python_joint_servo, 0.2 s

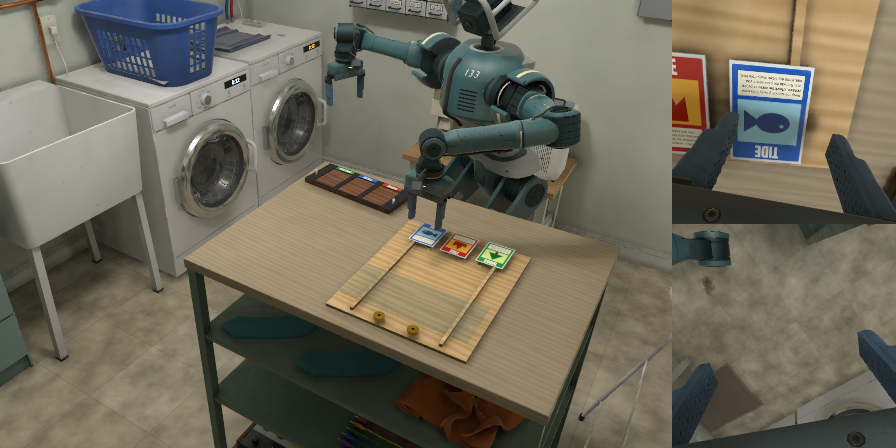R joints 97 59 -75 116 -76 107 -39, 382 -244 160, -1 1 -100, 99 16 -1, 110. L joints 116 63 -121 95 -79 82 52, 468 372 60, 0 0 -100, 39 -92 0, 69. Torso joints 312. Base. Camera 1259 1448 875, -38 -76 -53, -90 44 1
right.servo_j([1.696, 1.023, -1.306, 2.032, -1.327, 1.868, -0.677])
right.gripper.move(0.110)
left.servo_j([2.025, 1.091, -2.111, 1.658, -1.378, 1.424, 0.901])
left.gripper.move(0.069)
torso.move(0.312)
base.move(0.000, 0.000, 0.000)

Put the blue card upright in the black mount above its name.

left.servo_j([2.020, 1.109, -2.117, 1.646, -1.384, 1.424, 0.970])
left.gripper.move(0.076)
